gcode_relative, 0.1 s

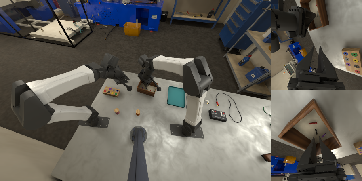R 356 -36 40, 15 19 -97, -76 65 1, 14. L 312 98 143, 58 -36 -73, -44 62 -65, 18. Camera -89 7 633, 55 6 -83, 10 -100 0

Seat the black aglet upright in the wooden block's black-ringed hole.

T1 G91 G1 X0.1 Y0.6 Z-4.1 A0.2 B-0.4 C-0.1 S14.3
